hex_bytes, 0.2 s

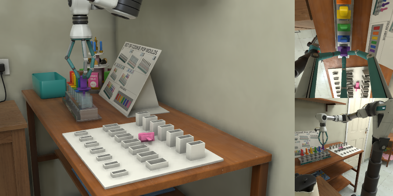R -252 254 1352, 2 100 -4, 99 -3 -13, 17, tips 0 -19 199, 17 10 199, -5 4 196. Base. Camera 419, 0 25 97, 100 0 0

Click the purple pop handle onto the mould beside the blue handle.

7FD7FE862800800800FD2800800800800800800800800800800800800
